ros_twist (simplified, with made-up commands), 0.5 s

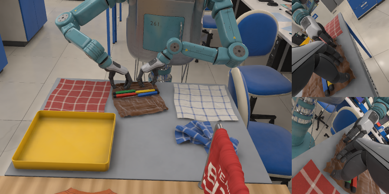R 399 -166 15, -1 2 -100, -29 96 2, 34, tips 15 21 124, 21 70 126, 4 71 125. L 350 -42 16, 1 -2 -100, -38 93 -2, 35, tips 15 -21 125, 21 -70 126, 4 -71 125. Base. Camera 1446 62 685, -82 -8 -56, -13 99 5

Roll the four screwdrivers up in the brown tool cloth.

right_twist: {linear: {x: -0.004, y: 0.014, z: 0.000}, angular: {x: 0.00, y: 0.00, z: 0.00}}
right_gripper: {position: 0.020}
right_thumb: {thumb_x: 0.000, thumb_y: 0.006, thumb_z: 0.000}
right_index: {index_x: 0.000, index_y: -0.017, index_z: 0.000}
right_middle: {middle_x: 0.000, middle_y: -0.011, middle_z: 0.000}
left_twist: {linear: {x: 0.004, y: -0.013, z: -0.001}, angular: {x: 0.00, y: 0.00, z: 0.00}}
left_gripper: {position: 0.014}
left_thumb: {thumb_x: -0.002, thumb_y: -0.013, thumb_z: -0.001}
left_index: {index_x: 0.000, index_y: 0.018, index_z: 0.000}
left_middle: {middle_x: 0.000, middle_y: 0.015, middle_z: 0.001}
cmd_vel: {linear: {x: 0.000, y: 0.000}, angular: {z: 0.000}}
